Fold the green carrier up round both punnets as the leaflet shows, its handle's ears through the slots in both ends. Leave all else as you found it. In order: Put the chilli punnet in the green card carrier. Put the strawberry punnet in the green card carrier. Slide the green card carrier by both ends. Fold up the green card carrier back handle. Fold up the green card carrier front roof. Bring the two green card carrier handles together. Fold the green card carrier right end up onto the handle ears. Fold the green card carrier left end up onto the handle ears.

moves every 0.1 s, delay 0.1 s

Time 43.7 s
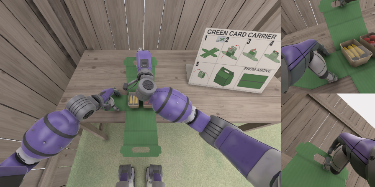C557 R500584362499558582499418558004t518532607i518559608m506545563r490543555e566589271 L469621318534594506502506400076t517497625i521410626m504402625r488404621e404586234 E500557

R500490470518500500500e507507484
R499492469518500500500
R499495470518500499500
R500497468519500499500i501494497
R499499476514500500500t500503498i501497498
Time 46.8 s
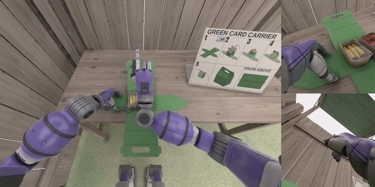C557 R500575339499511599500401511000t543585592i529619617m505542587r489544596e571593260 L469621318534594506502506400076t517497625i521410626m504403625r488404621e404586234 E500557

Rt498498499m500501494r500500494
R502501499499499500500t500498500r500501496
R508505496493496501500
R515509493486493502500t500499500
R517510491484491503500e533490489
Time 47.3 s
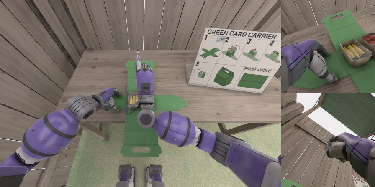C557 R501576338496515599500401515000t533578594i529610622m505540565r490537559e574593258 L469621318534594506502506400076t517497625i521410626m504403625r488404621e404586233 E500557

R517510490484491503500e533487491
R517510491484491503500e533485490
R517511491484490503500e533482491
R516511491483490503500e533479492
R516511492483491503500e531477494
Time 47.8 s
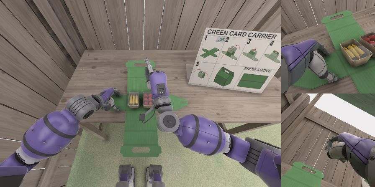C557 R510583332478544587500411545000t533578594i529610622m505540564r491538559e592585253 L469621318534594507502506400076t517497625i521410626m504402625r488404621e404586234 E500557

R517511492484491503500e530474495
R517511492484491503500e530471495
R517511492484491503500e528468496
R517511492483491503500
R516511492483491503500
